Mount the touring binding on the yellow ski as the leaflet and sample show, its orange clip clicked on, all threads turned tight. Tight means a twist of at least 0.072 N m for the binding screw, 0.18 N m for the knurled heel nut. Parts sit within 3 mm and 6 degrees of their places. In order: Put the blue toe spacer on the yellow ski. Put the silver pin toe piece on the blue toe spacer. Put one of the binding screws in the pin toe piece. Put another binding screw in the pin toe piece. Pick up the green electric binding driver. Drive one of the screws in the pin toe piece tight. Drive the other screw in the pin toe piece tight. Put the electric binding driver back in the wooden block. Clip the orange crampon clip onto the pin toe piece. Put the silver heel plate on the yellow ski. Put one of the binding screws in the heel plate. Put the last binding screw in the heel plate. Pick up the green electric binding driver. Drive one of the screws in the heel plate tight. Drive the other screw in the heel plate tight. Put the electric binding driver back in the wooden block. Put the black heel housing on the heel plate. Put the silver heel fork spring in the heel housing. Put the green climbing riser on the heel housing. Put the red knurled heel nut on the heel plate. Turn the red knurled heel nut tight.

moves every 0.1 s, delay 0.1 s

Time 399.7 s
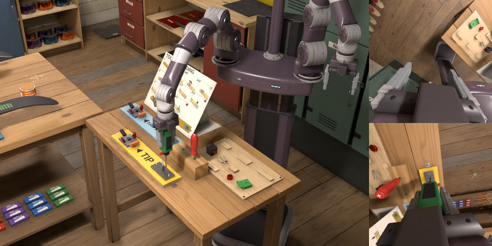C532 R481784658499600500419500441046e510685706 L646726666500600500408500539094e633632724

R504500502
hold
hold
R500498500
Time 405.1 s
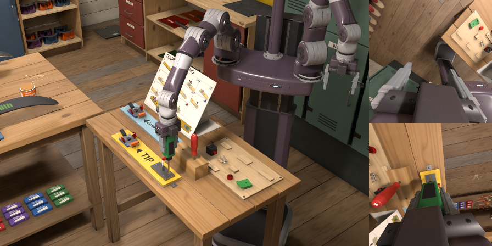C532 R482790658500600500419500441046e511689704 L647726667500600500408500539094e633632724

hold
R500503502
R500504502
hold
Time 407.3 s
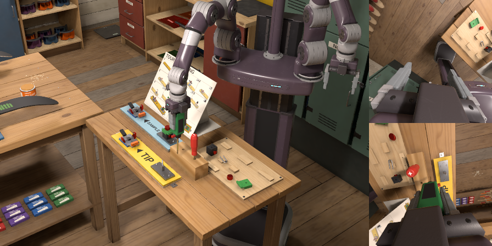C532 R492776680499600499419499441046e519668720 L647726667500600500408500539094e633632723

R512499525
R507500513
R503500504
R501500501
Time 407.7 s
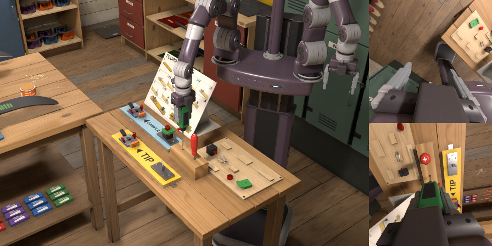C532 R497775691500600500419500441046e522663726 L647726667500600500408500539094e633632723

hold
hold
hold
hold
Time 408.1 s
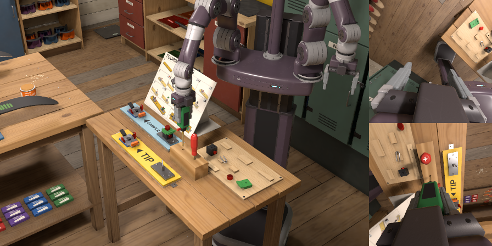C532 R497776691500600500419500441046e522664726 L646726666500600500408500539094e633632724

hold
hold
R501504501
R501510502
R501515502
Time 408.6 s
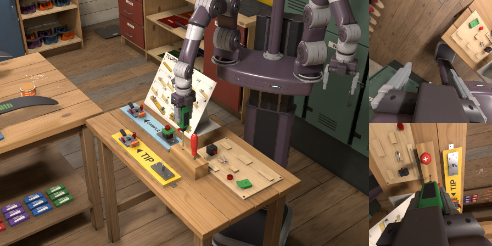C532 R497777691500600500419500441046e522664726 L646726667500600500408500539094e633632724

R501518501
R500523500
R500526501
R500525501
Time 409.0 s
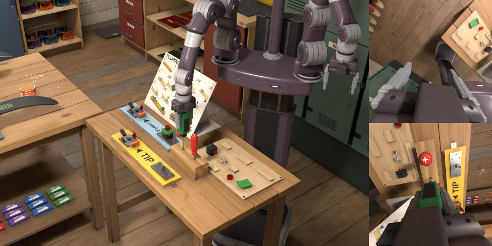C532 R497785691500600500419500441046e519669722 L646726667500600500408500539094e633632724

R501521501
R501512501
hold
hold
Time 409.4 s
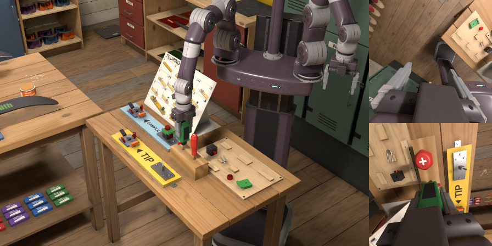C532 R497795691500600500419500441046e517676718 L646726666500600500408500539094e633632724

hold
R500499501500500500516
hold
hold
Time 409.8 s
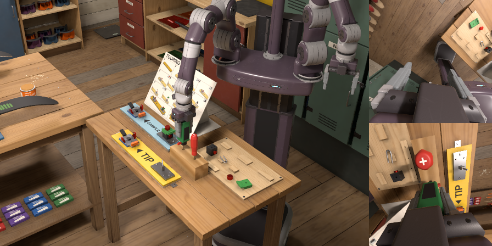C532 R497795691500600500419500441046e517676718 L646726667500600500408500539094e633632724

hold
hold
hold
hold
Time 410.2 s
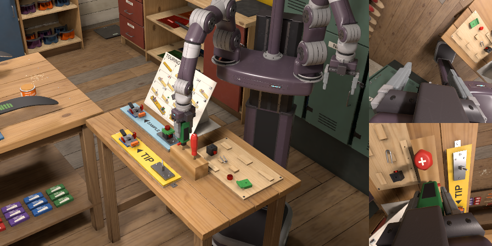C532 R497795691500600500419500441063e517676718 L646726666500600500408500539094e633632724

hold
hold
hold
R501491501
R501481501
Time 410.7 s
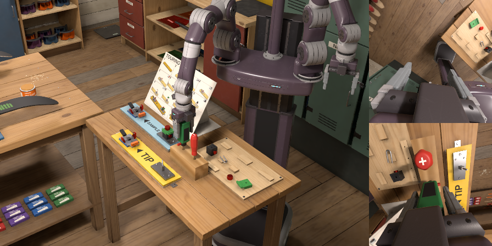C532 R497794691500600500419500441062e517676718 L646726666500600500408500539094e633632724

R500472501
R501468501
R501464501
R501461501
